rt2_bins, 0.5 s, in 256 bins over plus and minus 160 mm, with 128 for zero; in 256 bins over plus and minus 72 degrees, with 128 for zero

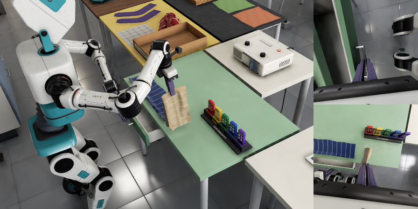R 519 -306 1014, 14 0 -99, 0 -100 0, 4. L 352 9 675, 16 0 -99, -99 0 -16, 10. Base. Camera -22 -1417 1999, 29 70 -65, 89 -45 -9

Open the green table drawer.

0 128 128 128 128 128 128 255 50 128 128 128 134 128 255 128 128 128
